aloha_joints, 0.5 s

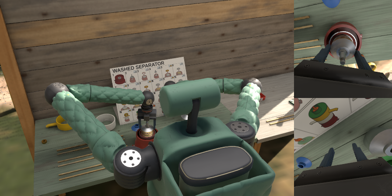R joints 86 47 -97 103 -95 80 -106, 782 -222 70, 0 1 -100, -30 -95 -1, 58. L joints 104 29 -111 121 93 -72 66, 609 -1 138, 0 0 -100, -38 -92 -1, 77. Torso joints 628. Base. Camera -657 407 1199, 80 -26 -54, -32 -95 -2
[1.822, 0.505, -1.938, 2.105, 1.625, -1.254, 1.160, 0.70, 1.509, 0.815, -1.698, 1.790, -1.660, 1.401, -1.849, 0.52, 0.628, 0.000, 0.000, 0.000]

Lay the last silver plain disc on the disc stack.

[1.822, 0.506, -1.937, 2.105, 1.627, -1.256, 1.159, 0.85, 1.509, 0.815, -1.698, 1.790, -1.660, 1.400, -1.849, 0.52, 0.629, 0.000, 0.000, 0.000]
